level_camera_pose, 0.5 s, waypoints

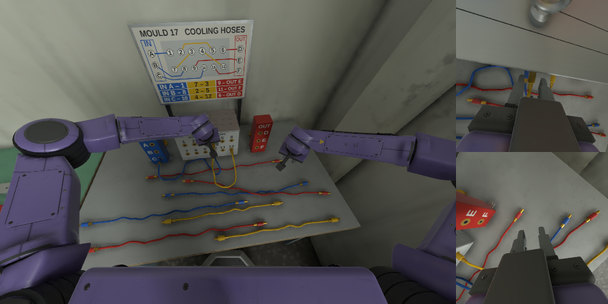R 271 542 391, 22 92 33, 84 0 -55, 28. L -74 539 473, 10 90 42, 98 -17 14, 31. Base. Head 0 52. Camera 1538, 0 79 62, 100 0 0
R568635348522592533584500445028 L482635368510590542598483514031 B500500500 E500500

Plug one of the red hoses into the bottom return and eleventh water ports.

R566644355531592524562500421029 L449629356481591537576489564031 E501499
